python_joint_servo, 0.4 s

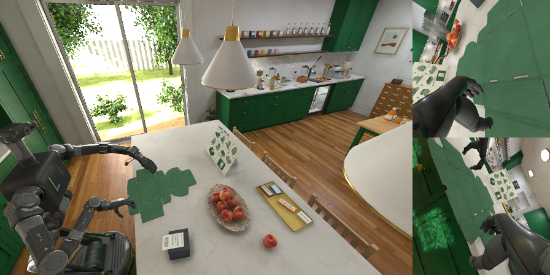R joints 43 56 -70 134 10 -71 44, 404 -175 44, 34 -22 -91, 84 51 19, 66, tips 15 6 124, 21 88 125, 4 87 125, -12 87 122, -28 92 108. L joints 58 37 -60 87 54 -62 -14, 577 175 44, 20 25 -95, -62 78 8, 60, tips 15 -9 124, 21 -82 126, 4 -85 125, -12 -86 122, -27 -91 108. Torso joints 381. Base. Camera 658 -1024 1042, 29 80 -53, 94 -35 -1
right.servo_j([0.752, 0.970, -1.227, 2.343, 0.170, -1.242, 0.764])
right.gripper.move(0.066)
right.move_thumb(0.015, 0.006, 0.124)
right.move_index(0.021, 0.088, 0.125)
right.move_middle(0.004, 0.087, 0.125)
right.move_ring(-0.012, 0.087, 0.122)
right.move_little(-0.028, 0.092, 0.108)
left.servo_j([1.019, 0.639, -1.051, 1.519, 0.941, -1.084, -0.243])
left.gripper.move(0.060)
left.move_thumb(0.015, -0.009, 0.124)
left.move_index(0.021, -0.082, 0.126)
left.move_middle(0.004, -0.085, 0.125)
left.move_ring(-0.012, -0.086, 0.122)
left.move_little(-0.027, -0.091, 0.108)
torso.move(0.381)
base.move(0.000, 0.000, 0.000)

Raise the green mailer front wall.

right.servo_j([0.621, 0.802, -1.234, 2.352, -0.172, -1.324, 1.036])
right.gripper.move(0.059)
right.move_thumb(0.015, 0.014, 0.124)
right.move_index(0.021, 0.084, 0.125)
right.move_middle(0.004, 0.086, 0.125)
right.move_ring(-0.012, 0.086, 0.122)
right.move_little(-0.027, 0.088, 0.109)
left.servo_j([1.067, 0.507, -1.030, 1.353, 1.197, -1.122, -0.473])
left.gripper.move(0.033)
left.move_thumb(0.015, -0.024, 0.124)
left.move_index(0.021, -0.070, 0.126)
left.move_middle(0.004, -0.073, 0.125)
left.move_ring(-0.012, -0.073, 0.122)
left.move_little(-0.028, -0.077, 0.109)
torso.move(0.380)
